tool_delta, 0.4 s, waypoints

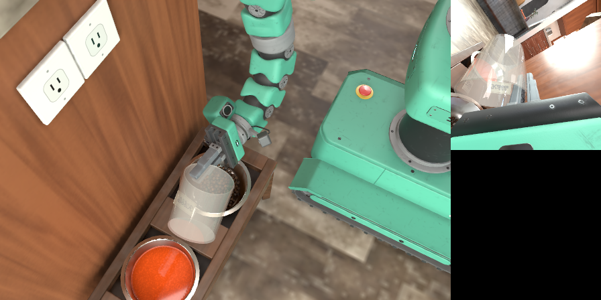R -69 810 353, -61 -2 -80, -22 -96 19, 6. Camera 1219, -1 89 45, 100 1 0

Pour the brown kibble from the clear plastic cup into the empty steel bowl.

R510490529531492487499
